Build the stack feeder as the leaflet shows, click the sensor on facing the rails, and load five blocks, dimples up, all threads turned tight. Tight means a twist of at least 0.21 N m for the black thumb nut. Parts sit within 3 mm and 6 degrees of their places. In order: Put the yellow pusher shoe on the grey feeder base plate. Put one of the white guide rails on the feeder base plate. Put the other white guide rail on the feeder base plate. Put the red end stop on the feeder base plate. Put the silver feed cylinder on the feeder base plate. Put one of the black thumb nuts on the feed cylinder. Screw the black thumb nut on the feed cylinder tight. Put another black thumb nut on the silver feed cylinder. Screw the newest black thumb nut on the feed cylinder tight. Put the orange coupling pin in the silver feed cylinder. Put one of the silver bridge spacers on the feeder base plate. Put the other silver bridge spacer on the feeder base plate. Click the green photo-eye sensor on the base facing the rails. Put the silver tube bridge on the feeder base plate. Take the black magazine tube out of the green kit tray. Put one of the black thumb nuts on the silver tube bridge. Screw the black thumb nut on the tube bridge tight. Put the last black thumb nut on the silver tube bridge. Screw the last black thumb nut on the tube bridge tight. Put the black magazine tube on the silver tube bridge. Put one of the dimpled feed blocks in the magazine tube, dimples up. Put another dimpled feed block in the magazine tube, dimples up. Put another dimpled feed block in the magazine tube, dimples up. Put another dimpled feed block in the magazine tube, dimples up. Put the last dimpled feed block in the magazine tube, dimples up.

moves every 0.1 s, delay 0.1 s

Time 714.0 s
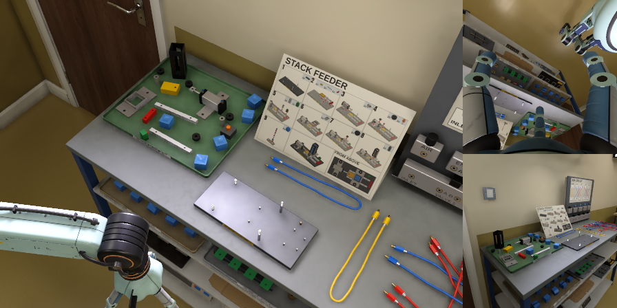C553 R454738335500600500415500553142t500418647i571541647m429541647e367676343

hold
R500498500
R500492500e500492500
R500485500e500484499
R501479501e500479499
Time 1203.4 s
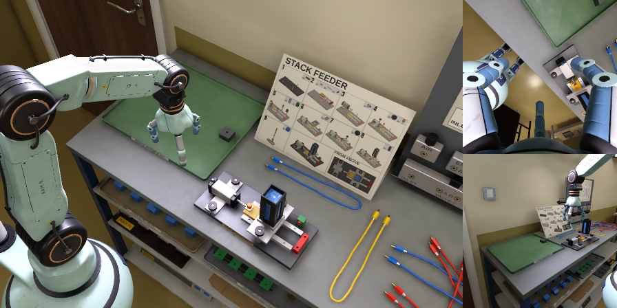C553 R465745440499600501595501470110t500437647i554532647m446531647e407645386

R550501461498528499500
R550502461498528499500
R549502461499528499500
R548501462499527499500
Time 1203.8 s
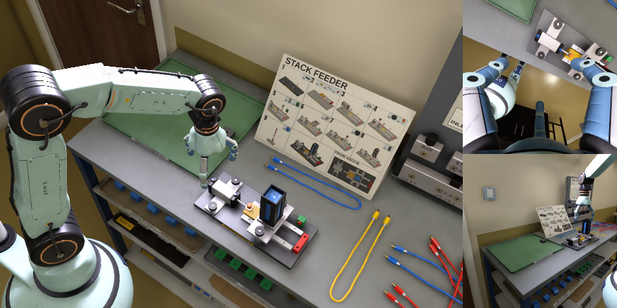C553 R487745423499600500574501433110t500437647i554532647m446531647e414646387

R549501461499528499500
R549502461499528499500
R549502461499528499500
R549501461499528499500
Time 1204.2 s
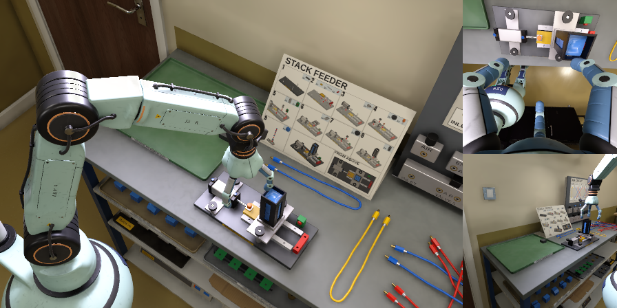C553 R507745406499600500540501408110t500437647i554532647m446531647e427650387

R549501460499528499500
R549502461500528499500
R549504461500528499500
R547513462499528500500
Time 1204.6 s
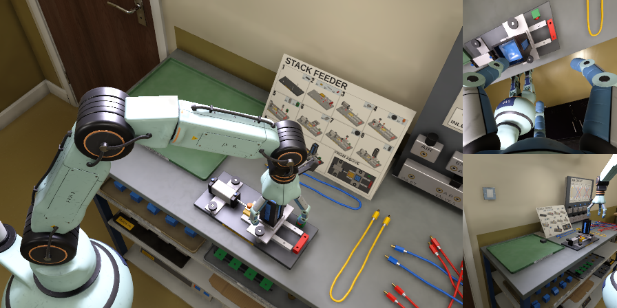C553 R528745389499600501498501400110t500437647i554532647m446531647e443657384

R543524466499528500500
R531539476499527499500
R518549486499525499500
R507546494500517499500
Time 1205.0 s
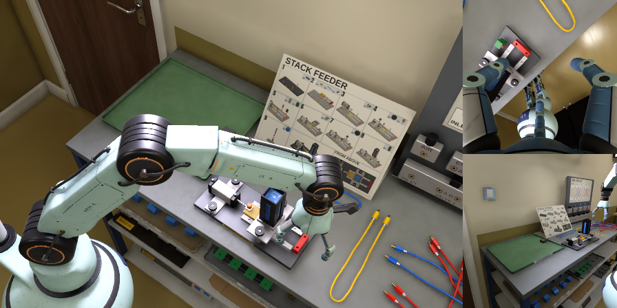C553 R544757376499600500458500409110t500437647i554532647m446531647e460669379

R502537499500509499500
R500521500500504499500
hold
hold
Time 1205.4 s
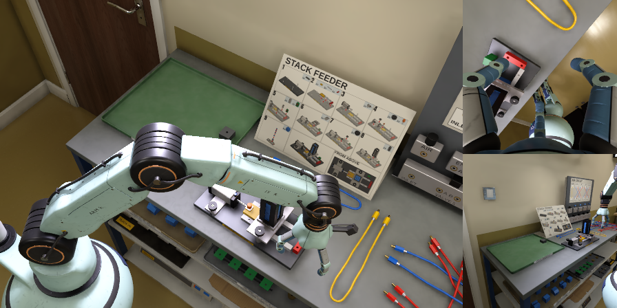C553 R545770375499600500446500416110t500437647i554532647m446531647e465674378

hold
hold
hold
hold
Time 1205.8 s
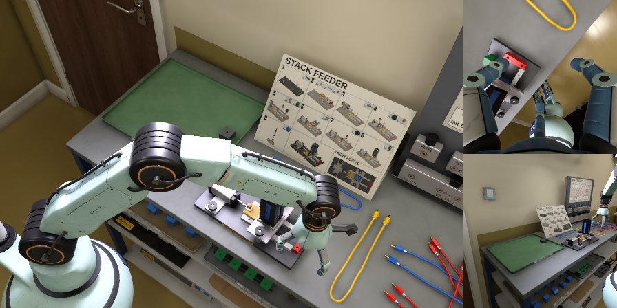C553 R545770375500600500447500416110t500437647i554532647m446531647e465674378

hold
hold
hold
hold
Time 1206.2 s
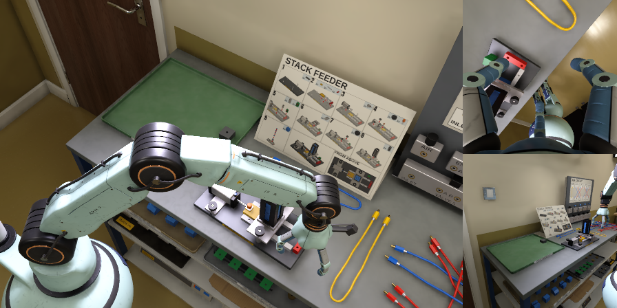C553 R545770375500600500447500415110t500437647i554532647m446531647e465674378

done
